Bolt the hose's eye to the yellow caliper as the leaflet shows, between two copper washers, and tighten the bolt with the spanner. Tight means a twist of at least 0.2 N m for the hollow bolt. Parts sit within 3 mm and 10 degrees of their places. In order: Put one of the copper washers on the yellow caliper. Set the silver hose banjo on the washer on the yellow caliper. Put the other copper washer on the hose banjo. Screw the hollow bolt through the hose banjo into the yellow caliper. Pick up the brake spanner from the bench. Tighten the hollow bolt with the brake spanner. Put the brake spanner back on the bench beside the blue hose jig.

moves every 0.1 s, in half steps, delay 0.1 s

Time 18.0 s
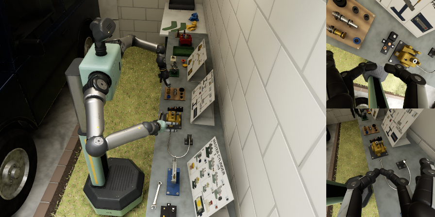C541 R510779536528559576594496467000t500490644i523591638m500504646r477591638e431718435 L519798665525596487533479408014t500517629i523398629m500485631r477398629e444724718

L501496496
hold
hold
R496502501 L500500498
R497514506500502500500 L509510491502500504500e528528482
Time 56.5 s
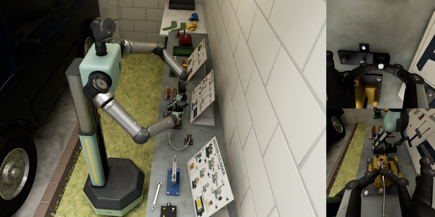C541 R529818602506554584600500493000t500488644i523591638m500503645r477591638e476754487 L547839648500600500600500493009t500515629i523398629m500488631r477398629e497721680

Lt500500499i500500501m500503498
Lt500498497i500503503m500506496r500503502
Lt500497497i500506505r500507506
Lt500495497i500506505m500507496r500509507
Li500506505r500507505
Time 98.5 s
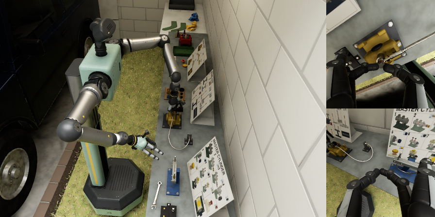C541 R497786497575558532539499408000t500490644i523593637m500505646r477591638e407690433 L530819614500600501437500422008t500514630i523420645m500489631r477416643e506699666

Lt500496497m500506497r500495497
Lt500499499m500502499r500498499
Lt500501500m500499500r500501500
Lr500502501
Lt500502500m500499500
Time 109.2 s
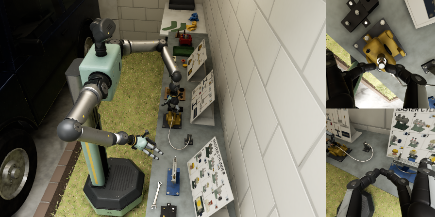C541 R496786497575558532539499408000t500490644i523593637m500505646r477591638e407690433 L529819615500600500575500434017t500518629i523398630m500483631r477402633e503711673

L496500501500398500500e496518501
L496500501498398500500
L496498501498400500500
L496498501500400500500
L496498501500400500500e498514498
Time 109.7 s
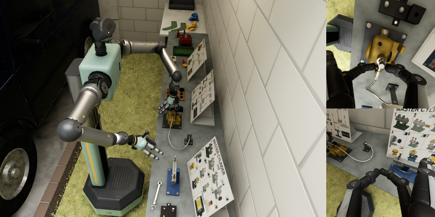C541 R496786497575558532539499408000t500490644i523593637m500505646r477591638e407690433 L528819614500600500597500523017t500518629i523398630m500483631r477402633e501717675

L496500501500398500500e501504496
L498500500498398500500e503496496
L500498498498398500500
L498498498498398500500e501502496
L498500500500398500500e503498494
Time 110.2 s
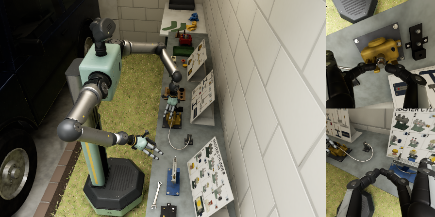C541 R496786497575558532539499408000t500490644i523593637m500505646r477591638e407690433 L528819614500600500538500593017t500518629i523398630m500483631r477402633e501719675

L500498500500400500500
L500498500498402500500e502498498
L498498502498436500500
L498498502500476500500
hold
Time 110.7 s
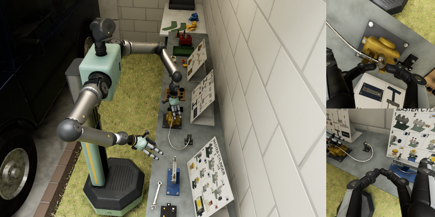C541 R496786497575558532539499408000t500490644i523593637m500505646r477591638e407690433 L529819614500600500464500593017t500518629i523398630m500483631r477402633e501718675

hold
Lt500499500m500502500
Lt500495500m500505500
Lm500505500
Lt500496500m500505500
Lt500496500m500505500
Lt500501500m500501500
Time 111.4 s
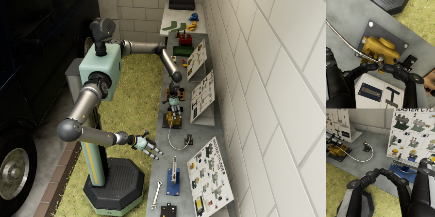C541 R496786497575558532539499408000t500490644i523593637m500505646r477591638e407690433 L529819614500600501464499593009t500514629i523398630m500488631r477402633e501718674

Lt500499498i500501501m500504497r500497497
Lt500498497i500505504m500506496r500501500
Lt500498498i500506505m500505497r500503502
Lt500496498i500506505m500507497r500504503
L498498502500504500500i500506505r500503502
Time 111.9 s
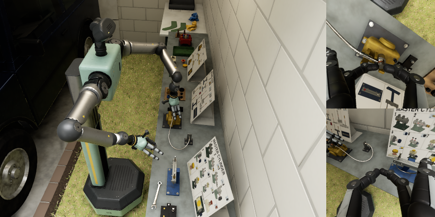C541 R497786497575558532539500408000t500490644i523593637m500505646r477591638e407690433 L529819613500600501464499593008t500515629i523403634m500489630r477407637e501718674

L496498502500538500500i500506505r500501501e505486495
L497498504500578500500i500506504r500501500
L497498504500598500500
L497500504500602500500i500503502
L497500504500604498500i500505503r500505503e507476493
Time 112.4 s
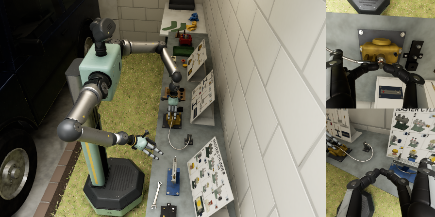C541 R496786497575558532539500408000t500490644i523593637m500505646r477591638e407690433 L529819614500600501519499598008t500515629i523411640m500489631r477412640e502715674

L497500504500602498500r500507504
L497500504502600500500
L499500504502602500500
L499500504500602500500i500502501r500503501
L499500504500602500500e507476489
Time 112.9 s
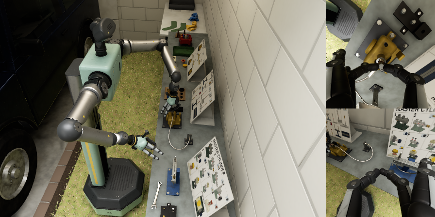C541 R497786497575558532539499408000t500490644i523593637m500505646r477591638e407690433 L529819614500600501591499540008t500515629i523415642m500489631r477418644e503710672

L498500502500600500500i500502501m500506497r500503501
L498500502502602500500
L498500502502602500500i500502501r500502501
L498500502500602500500
L498500502500602500500e503492492
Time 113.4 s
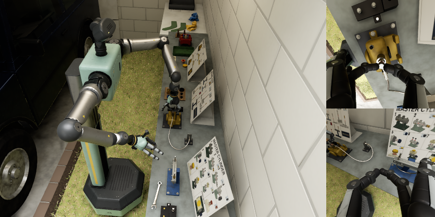C541 R497786497575558532539499408000t500490644i523593637m500505646r477591638e407690433 L529819615500600501586500449008t500515629i523418643m500489631r477422645e505704670

L498500500500602500500
L498500500500602500500e501506496
L498500500500602500500
L498500500500600498500e500504498
L496500501500600498500
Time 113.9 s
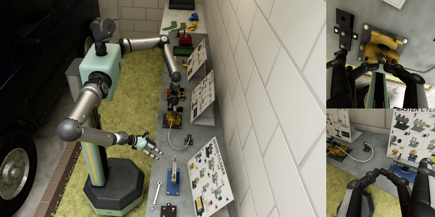C541 R496786498575558532539499408000t500490644i523593637m500505646r477591638e407690433 L530819615500600500508500400008t500515629i523418644m500489631r477423645e506702668

L496500501500602500500
L498500500502598500500
L500500500500564500500
L500500500500524500500
hold
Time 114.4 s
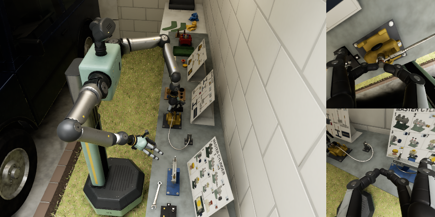C541 R496786497575558532539500408000t500490644i523593637m500505646r477591638e407690433 L530819614500600501438500422010t500515629i523418644m500488631r477423645e507698666

hold
Lt500497499i500501500m500504498
Lt500499500i500501500m500501500
Lt500501500i500499500m500499500
Li500499500
Lt500502500m500498500
Lt500502500
Lt500505500i500495497m500495500r500494497
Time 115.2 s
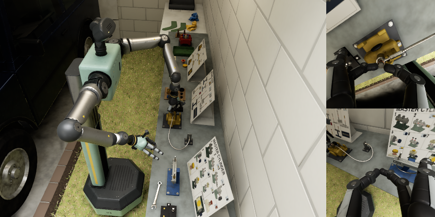C541 R497786497575558532539499408000t500490644i523593637m500505646r477591638e407690433 L530819614500600501438501422012t500516629i523418644m500487631r477423645e507698665

Li500489493m500494500r500486492
Li500485490r500484490
Li500488492r500487491
Li500490492m500499499r500490493
hold
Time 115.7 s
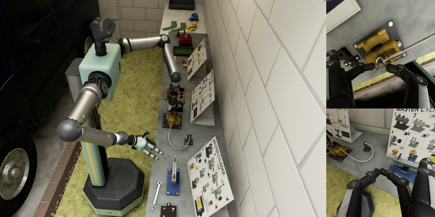C541 R496786497575558532539499408000t500490644i523593637m500505646r477591638e407690433 L530819614500600501438501422022t500521629i523402634m500481631r477406635e507698665

Li500496497r500496497
Lr500496497
L498494502500498500500r500496497
L498484502500492500500
L496470501498484500500
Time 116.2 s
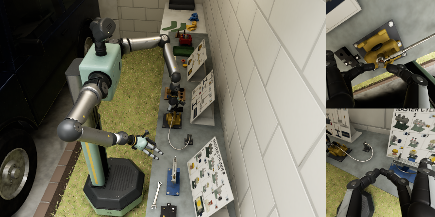C541 R496786497575558532539499408000t500490644i523593637m500505646r477591638e407690433 L530819614500600501439501421023t500521629i523398630m500481630r477398630e507698665

L496460499498476500500
L491454495500466500500
L488454481500454500500
L483462474500446500500
L482476472500440500500
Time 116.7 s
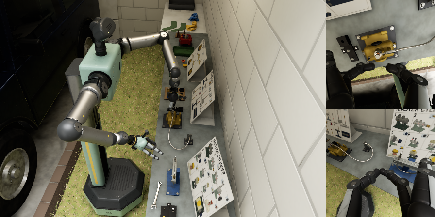C541 R496786498575558532539499408000t500490644i523593637m500505646r477591638e407690433 L528808611500600500467500406023t500521629i523398629m500481630r477398629e505694668

L482488472500438500500
L480496470500438500500
L480498470500438500500
L480498472500438500500
L482498470498438500500
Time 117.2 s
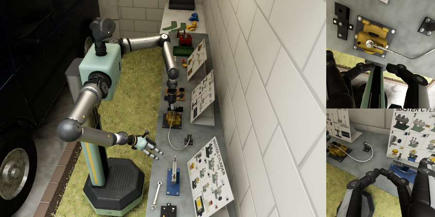C541 R497786497575558532539499408000t500490644i523593637m500505646r477591638e407690433 L524805603500600501524501403023t500521629i523398629m500481630r477398629e507697665

L482500470498438500500
L480500470500438500500
L482498470500436502500
L482500470500436502500
L482500472500436502500e507514473
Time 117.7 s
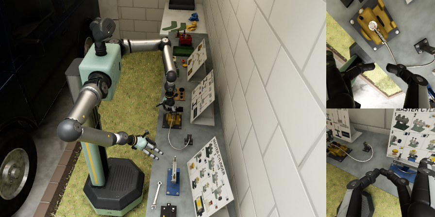C541 R496786497575558532539499408000t500490644i523593637m500505646r477591638e407690433 L519805594500600501574501433023t500521629i523398629m500481630r477398629e508702659

L480500470500438502500e505514475
L480498470500438502500e506502469
L480498470500438502500e506492467
L482498472500438502500e505500473
L482500472498440502500e503514477
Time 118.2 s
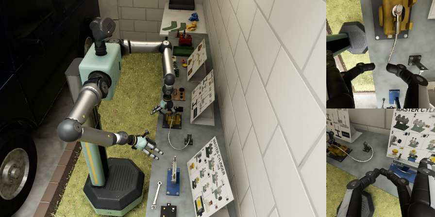C541 R496786498575558532539500408000t500490644i523593637m500505646r477591638e407690433 L515805585498600501599502485023t500521629i523398629m500481630r477398629e510704652

L483498474498442502500e505502473
L485496478500450502500e504486471
L488502487500464502500e503496479
L493498491500478502500
hold
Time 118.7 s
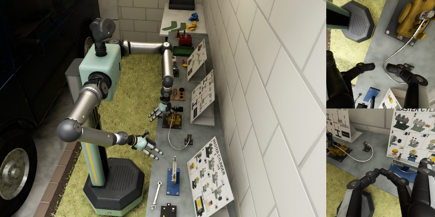C541 R496786497575558532539499408000t500490644i523593637m500505646r477591638e407690433 L512806579496600500596504528023t500521629i523398629m500481630r477398629e511703646

hold
L498498502
hold
Rm500497498 B500499497
B502494488
B504486473
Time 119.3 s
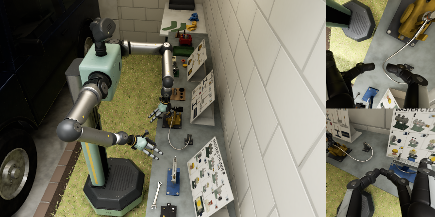C541 R496786497575558531539499408000t500490644i523593637m500505646r477591638e407690433 L511806578496600500595504529023t500521629i523398629m500481630r477398629e511704645

B505478459
B506471447
B507466437
B508463431
B508462428
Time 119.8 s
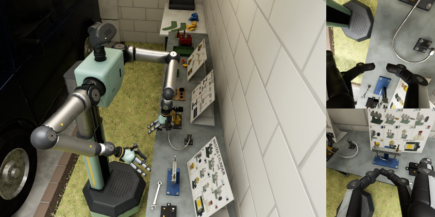C541 R481786466580558517521499402000t500490644i523593637m500505646r477591638e384690422 L511806543496600500599504511023t500521629i523398629m500481630r477398629e522704614

B507462427
B507463430
Rm500496499 B507466436
B506471445
B505478457
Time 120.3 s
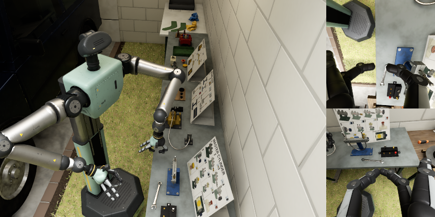C541 R450786430582558496495500400000t500490644i523593637m500505646r477591638e345690411 L499806496496600502599504486023t500521629i523398629m500481630r477398629e528704561

L501498508498500500500 B504485470
B502493485
hold
hold
hold
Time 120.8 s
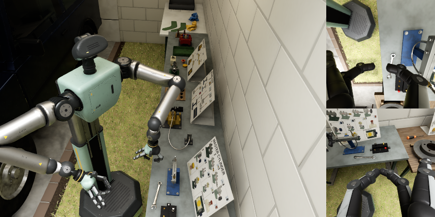C541 R440786422581558490488500401000t500490644i523593637m500505646r477591638e330690410 L494805484496600502597504478023t500521629i523398629m500481630r477398629e527704543

hold
hold
hold
hold
hold
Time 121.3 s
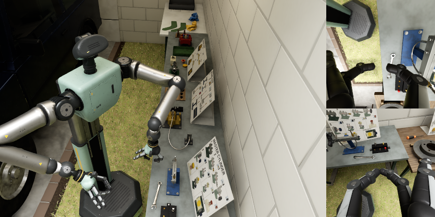C541 R440786421581558490488500401000t500490644i523593637m500505646r477591638e331690411 L493805484496600502597504478023t500521629i523398629m500481630r477398629e527704543

R501498506 L503508490
L506520467
L507534445
L509544430
L512550422
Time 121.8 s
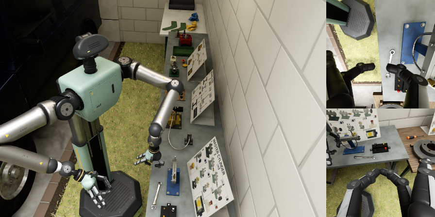C541 R440786422581558490488499401000t500490644i523593637m500504646r477591638e331690411 L495811475496600502597504478023t500521629i523398629m500481630r477398629e524707537

L516554417498498500500
L516558419
L516562423
L515560442
R498498502 L512554466
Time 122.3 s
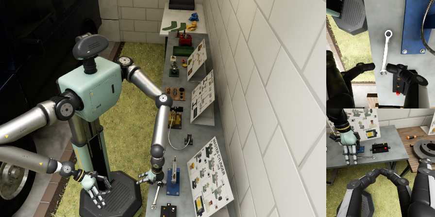C541 R440786421581558490488499401000t500490644i523593637m500505646r477591638e331690411 L499827453495600502598505479023t500521629i523398629m500481630r477398629e509718518

L510546487
L508534497
L504524501498500498500
L502516504
L501506504
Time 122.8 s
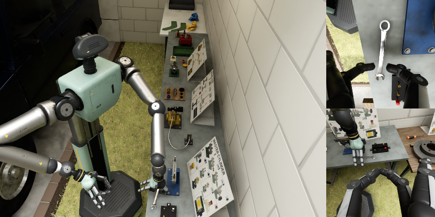C541 R440786421581558490488499401000t500490644i523593637m500505646r477591638e331690411 L502838450496600501598505479023t500521629i523398629m500481630r477398629e499726512

hold
hold
L498498502
hold
hold
hold
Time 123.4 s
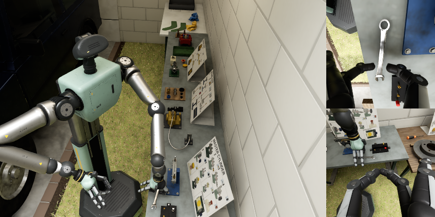C541 R440786421581558490488499401000t500490644i523593637m500505646r477591638e331690411 L502838450496600501598504479023t500521629i523398629m500481630r477398629e498727512

hold
hold
L499498506
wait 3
L500516502
L498532502500498500500
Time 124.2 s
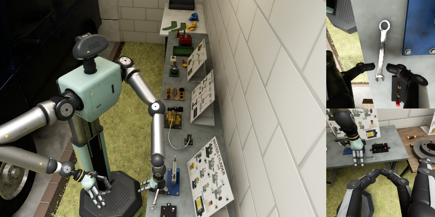C541 R440786421581558490488499401000t500490644i523593637m500505646r477591638e331690411 L502839450496600501598504479023t500521629i523398629m500481630r477398629e499727513

L497534504
L501526504
L500520502
L501512504
L499504504
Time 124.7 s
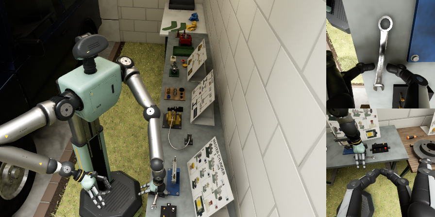C541 R440786421581558490488499401000t500490644i523593637m500505646r477591638e331690411 L502847450496600501598504480023t500521629i523398629m500481630r477398629e492733510

L499502504
hold
hold
L497496504t500499500m500501500
L497492504t500496500m500505500
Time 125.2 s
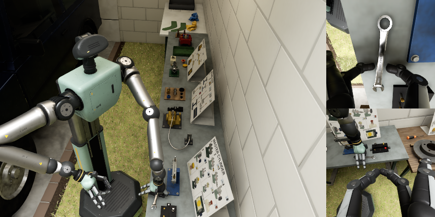C541 R440786421581558490488499401000t500490644i523593637m500505646r477591638e331690411 L502847450496600501598504480022t500521628i523398629m500481630r477398629e491733510

L499492504t500496500
Lt500496500m500505500
Lt500497500m500505500
Lt500497500m500505500
Lt500497500m500505500
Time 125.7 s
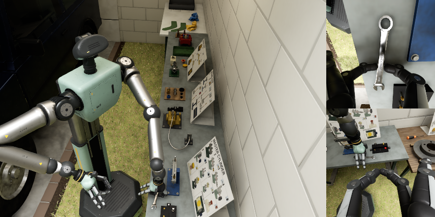C541 R440786421581558490488499401000t500490644i523593637m500504646r477591638e331690411 L502846450496600501598504480011t500516629i523398629m500487630r477398629e492733510

Lt500496500m500505500
Lt500500499m500502498
L501498504t500498498i500503503m500506496r500504503
Lt500495496i500506505m500510493r500506505
Li500506505r500506505
Lt500493496i500506505m500511494r500506505
